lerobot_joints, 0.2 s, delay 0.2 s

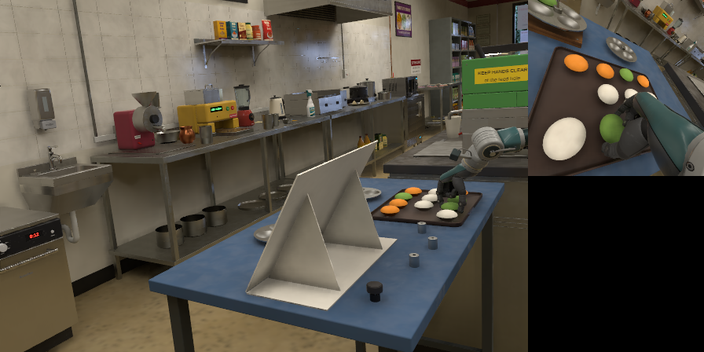R joints 105 106 -115 128 -131 61 -114, 393 -417 22, 4 7 -100, 86 -51 0, 37, tips 15 10 125, 15 80 126, 6 44 74, -9 40 66, -21 39 60. Torso joints 633. Base. Camera 63 1018 440, 56 -80 -20, -83 -55 -9
{"j1.pos": 104.5, "j2.pos": 106.1, "j3.pos": -115.3, "j4.pos": 128.4, "j5.pos": -131.4, "j6.pos": 60.6, "j7.pos": -114.4, "grip.pos": 39, "thumb_x.pos": 15.3, "thumb_y.pos": 10.0, "thumb_z.pos": 125.0, "index_x.pos": 14.9, "index_y.pos": 80.2, "index_z.pos": 125.6, "middle_x.pos": 6.3, "middle_y.pos": 43.7, "middle_z.pos": 73.9, "ring_x.pos": -9.4, "ring_y.pos": 40.3, "ring_z.pos": 66.3, "little_x.pos": -21.0, "little_y.pos": 38.7, "little_z.pos": 59.6, "t1.pos": 633.2, "forward.pos": 0.0, "left.pos": 0.0, "turn_left.pos": 0.0}

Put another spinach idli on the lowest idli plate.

{"j1.pos": 104.6, "j2.pos": 106.3, "j3.pos": -115.0, "j4.pos": 128.4, "j5.pos": -131.0, "j6.pos": 60.8, "j7.pos": -114.7, "grip.pos": 20, "thumb_x.pos": 15.2, "thumb_y.pos": 13.0, "thumb_z.pos": 124.0, "index_x.pos": 15.8, "index_y.pos": 73.4, "index_z.pos": 124.8, "middle_x.pos": 6.3, "middle_y.pos": 43.7, "middle_z.pos": 71.9, "ring_x.pos": -10.4, "ring_y.pos": 40.3, "ring_z.pos": 64.2, "little_x.pos": -21.0, "little_y.pos": 39.7, "little_z.pos": 57.6, "t1.pos": 633.2, "forward.pos": 0.0, "left.pos": 0.0, "turn_left.pos": 0.0}
